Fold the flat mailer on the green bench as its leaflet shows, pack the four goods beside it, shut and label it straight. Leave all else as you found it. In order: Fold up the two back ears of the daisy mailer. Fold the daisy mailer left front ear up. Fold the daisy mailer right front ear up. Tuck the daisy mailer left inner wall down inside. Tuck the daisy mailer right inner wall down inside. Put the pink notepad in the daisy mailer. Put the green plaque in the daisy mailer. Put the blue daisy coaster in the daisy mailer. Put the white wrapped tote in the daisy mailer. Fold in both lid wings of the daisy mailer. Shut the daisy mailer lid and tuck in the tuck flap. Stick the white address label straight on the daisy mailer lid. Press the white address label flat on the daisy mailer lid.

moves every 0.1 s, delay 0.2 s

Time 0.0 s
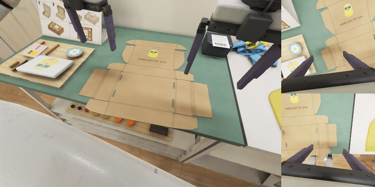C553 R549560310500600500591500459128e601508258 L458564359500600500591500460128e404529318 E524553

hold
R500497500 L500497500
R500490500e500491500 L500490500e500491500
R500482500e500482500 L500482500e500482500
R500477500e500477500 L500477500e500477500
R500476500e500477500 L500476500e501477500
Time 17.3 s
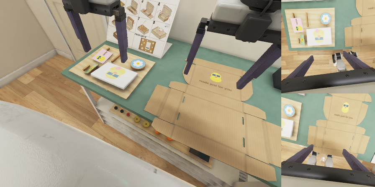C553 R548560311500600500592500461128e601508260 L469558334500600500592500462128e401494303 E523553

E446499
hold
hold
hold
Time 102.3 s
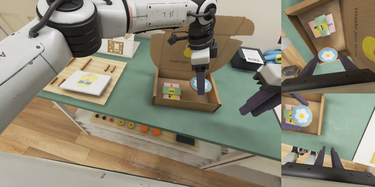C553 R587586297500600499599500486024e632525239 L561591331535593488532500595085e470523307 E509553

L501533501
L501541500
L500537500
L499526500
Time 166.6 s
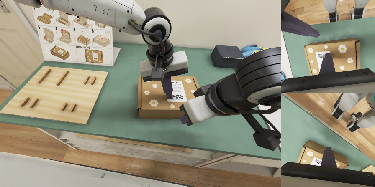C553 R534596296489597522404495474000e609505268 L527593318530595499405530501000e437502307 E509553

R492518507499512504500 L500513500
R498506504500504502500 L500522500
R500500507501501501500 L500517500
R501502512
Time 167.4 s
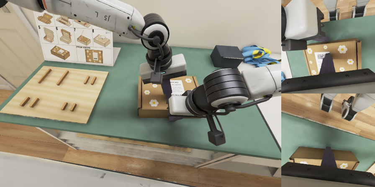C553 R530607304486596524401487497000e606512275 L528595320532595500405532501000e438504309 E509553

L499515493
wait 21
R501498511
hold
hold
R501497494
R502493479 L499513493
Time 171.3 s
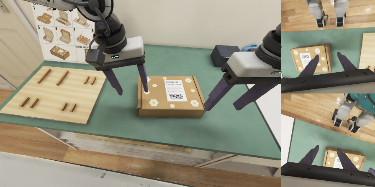C553 R560577297499600500400499497080e621502251 L487580315517599500401517501079e406494295 E509553

R500501500500500499500 L446494496500500511500e475498481
L449494496499500511500e478500482
L468496498499500507500
L488498499
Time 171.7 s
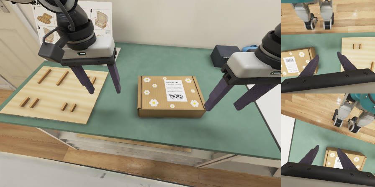C553 R560577297500600500400500497080e620502252 L465577313503600500400503501079e394494286 E509553

L498500500
L500500500500500501500
hold
hold
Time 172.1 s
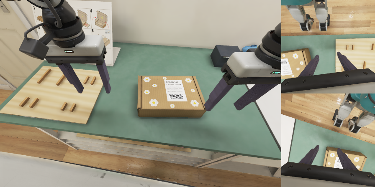C553 R560577297500600500400500497080e620502252 L462577313500600500400500501079e393494285 E509553

hold
hold
hold
hold
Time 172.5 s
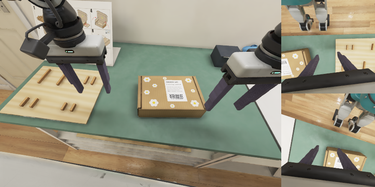C553 R560577297500600500400500497080e620502252 L462577313500600500400500501079e393494285 E509553

hold
hold
hold
hold
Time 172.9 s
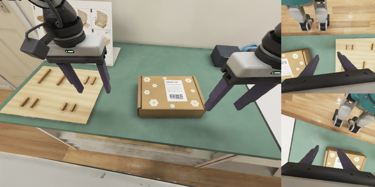C553 R560577297500600500400500497080e620502252 L462577313500600500400500501079e393494285 E509553

done
